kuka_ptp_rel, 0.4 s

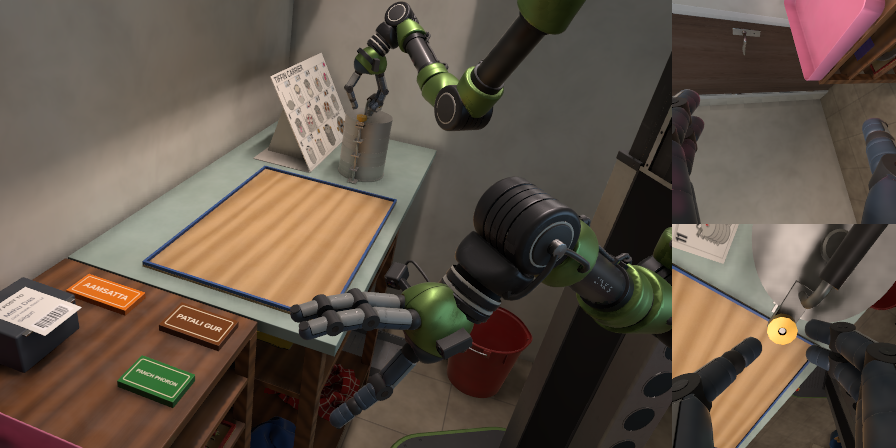R joints 77 25 93 42 -107 113, 268 -716 240, 0 0 -100, -99 -11 0, 35, tips 0 -27 145, 12 25 147, -12 25 146. L joints 11 -6 129 0 -92 0, 565 316 294, 92 19 -34, -33 -6 -94, 126, tips 0 75 145, 12 -74 147, -12 -74 147. Torso joints 718. Base. Camera 672 670 663, -22 -84 -49, -97 19 12

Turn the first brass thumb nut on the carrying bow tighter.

R: PTP_REL {A1 -0.05, A2 -1.13, A3 -2.63, A4 -0.58, A5 2.47, A6 -2.87}
R: GRIP(23.4)
R: SET_thumb({thumb_x 0.0, thumb_y 9.1, thumb_z -2.9})
R: SET_index({index_x 0.0, index_y -7.1, index_z -1.9})
R: SET_middle({middle_x 0.0, middle_y -6.4, middle_z -1.9})
